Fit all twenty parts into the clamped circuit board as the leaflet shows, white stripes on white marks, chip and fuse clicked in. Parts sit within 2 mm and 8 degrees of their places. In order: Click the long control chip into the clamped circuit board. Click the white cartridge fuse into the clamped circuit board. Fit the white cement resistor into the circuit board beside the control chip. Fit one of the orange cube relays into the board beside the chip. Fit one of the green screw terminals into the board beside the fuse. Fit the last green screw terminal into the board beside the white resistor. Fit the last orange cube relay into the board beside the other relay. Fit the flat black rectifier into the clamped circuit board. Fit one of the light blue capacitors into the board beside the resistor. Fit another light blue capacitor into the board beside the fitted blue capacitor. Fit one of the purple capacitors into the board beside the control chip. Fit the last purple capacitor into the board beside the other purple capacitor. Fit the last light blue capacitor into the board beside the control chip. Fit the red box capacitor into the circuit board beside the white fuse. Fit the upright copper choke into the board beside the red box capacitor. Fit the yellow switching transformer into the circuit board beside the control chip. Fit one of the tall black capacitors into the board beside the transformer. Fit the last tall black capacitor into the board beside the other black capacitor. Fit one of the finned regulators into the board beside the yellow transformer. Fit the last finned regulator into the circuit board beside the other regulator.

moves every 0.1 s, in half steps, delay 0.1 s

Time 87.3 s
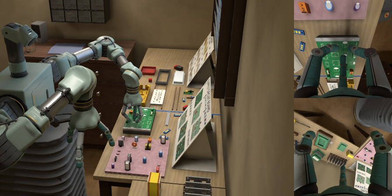C527 R451667489500600500514500599142t500418647i571541647m429541647e404637446 L484731641500600497407499464026t500522646i518489646m481490647e444656702

L589518369504498500500
L580528381
L559530413
L537524446
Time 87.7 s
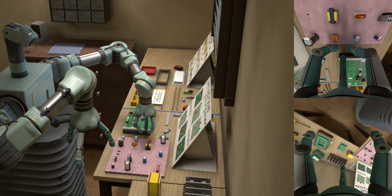C527 R451667489500600500514500599142t500418647i571541647m429541647e404637446 L500736618500600500407499463027t500522646i518489646m481490647e465657677

L519512475500500498500
L506506492
hold
hold
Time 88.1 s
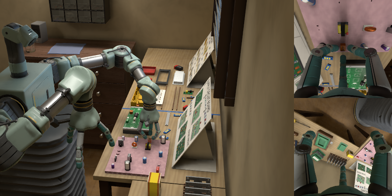C527 R451667489500600500514500599142t500418647i571541647m429541647e404637445 L502737615500600500407500463027t500522646i518489646m481490647e467659673

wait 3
L498496502
hold
hold
L498500502
L498502502
L498510502
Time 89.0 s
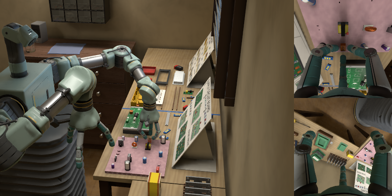C527 R451667489500600500514500599142t500418647i571541647m429541647e404637445 L502737615500600500407500463027t500522646i518489646m481490647e467659673

L498516502
L498520502
L498520502
L498516502
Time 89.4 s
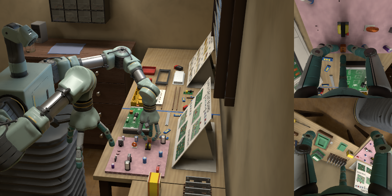C527 R451667489500600500514500599142t500418647i571541647m429541647e404637445 L502740615500600500407500464027t500522646i518489646m481490647e467661673

L498510500
L498504500
hold
hold
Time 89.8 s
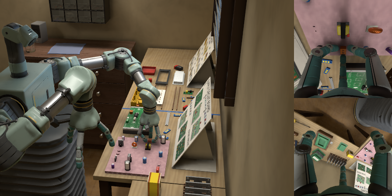C527 R451667489500600500514500599142t500418647i571541647m429541647e404637445 L502742615500600500407500463027t500522646i518489646m481490647e467662673

Lt500495500i496502500m505502500
hold
Lt500495500i496502500m505503500
Lt500495500i496503500m505503500
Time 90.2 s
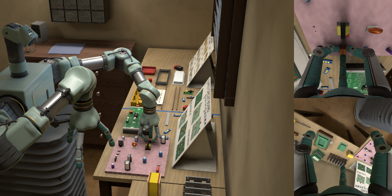C527 R451667489500600500514500599142t500418647i571541647m429541647e404637445 L502742615500600500407500463019t500517647i515491647m485491647e467662673

Lt500499500i500501500m501501500
Lt500497498i496503497m505503497
Li495503497
Lt500495498i493504497m506503497
Li494503498
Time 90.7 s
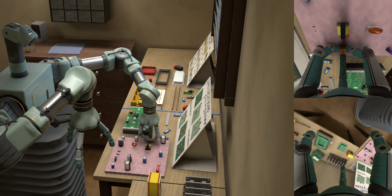C527 R451667489500600500514500599142t500418647i571541647m429541647e404637445 L502742615500600500407500463016t500516646i514492646m487493646e467662673

hold
Li495504498
Lt500495498
Lm505503498
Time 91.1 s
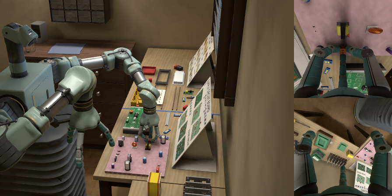C527 R451667489500600500514500599142t500418647i571541647m429541647e404637445 L502742615500600500407500463015t500516647i514491647m488492646e467662673

L498488502
L496476504
L493450516
L486430535
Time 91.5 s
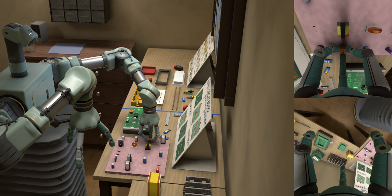C527 R451667489500600500514500599142t500418647i571541647m429541647e404637445 L502741615500600500407500464015t500516646i514491647m488492646e467661673

L474430574
L462444610
L454466641498500502500
L448484657
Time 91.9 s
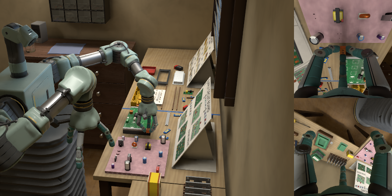C527 R451667488500600500514500599142t500418647i571541647m429541647e404637445 L499731624501600500407501463015t500516646i514491647m488492646e462655682

L445494663498500502500
L443498665
L443498663498500500500i494505497m504503498
L445498661
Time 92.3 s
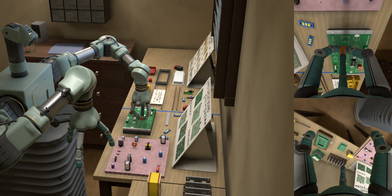C527 R451667489500600500514500599142t500418647i571541647m429541647e404637445 L491729650500600498407499464015t500516646i514491647m488492646e445654702

L446500657498500500500
L450506647498500502500
L458518618
L471530584
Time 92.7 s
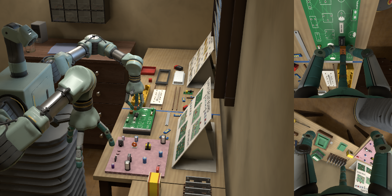C527 R451667489500600500514500599142t500418647i571541647m429541647e404637445 L482730679500600496407499464015t500516647i514492647m488493646e421659717

L482530545
L491524521
L496512504
L498504500
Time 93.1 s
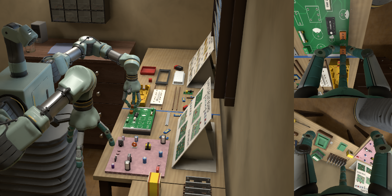C527 R451667489500600500514500599142t500418647i571541647m429541647e404637446 L479735687499600496407498464015t500516647i514492647m488493646e418661719

hold
hold
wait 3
L498496496
hold
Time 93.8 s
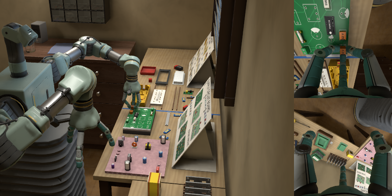C527 R451667489500600500514500599142t500418647i571541647m429541647e404637446 L479736687499600497407498464015t500516647i514492647m488493646e418661719

hold
hold
hold
L498498502498498500500
L498500504496498500500i494506497m503502499
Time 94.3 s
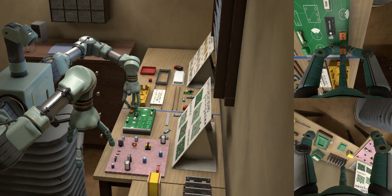C527 R451667489500600500514500599142t500418647i571541647m429541647e404637446 L479735687499600496407498464015t500516647i514492647m488493646e418661719

L498502506
L498502504496498500500
L498502500t500496498i496504497m502502499
L498504498
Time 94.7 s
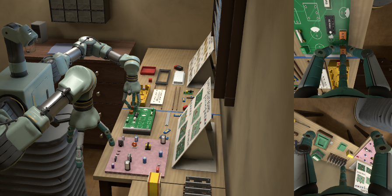C527 R451667489500600500514500599142t500418647i571541647m429541647e404637446 L479736687499600494407497463015t500516647i514492647m487493647e417661719

L498504498
L498506500i496505498
hold
hold
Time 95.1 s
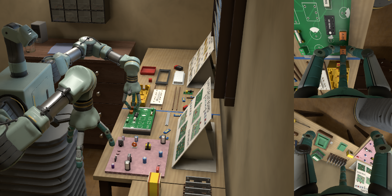C527 R451667489500600500514500599142t500418647i571541647m429541647e404637446 L479738687499600494407497462015t500516646i514492646m487493647e417661719

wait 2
L498500498
L500502498t500496499i496503498m502501499
Lt500499500i499501500m501500500
Lt500501500i501500500m499500500
